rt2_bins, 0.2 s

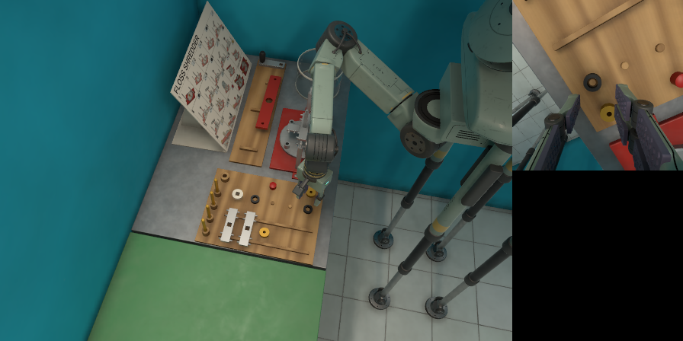R 514 181 875, 0 0 -100, 88 -47 0, 42. Base. Camera 534 832 2009, 11 -52 -84, -98 -21 0

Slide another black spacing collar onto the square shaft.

0 126 135 119 128 128 124 166 128 128 128
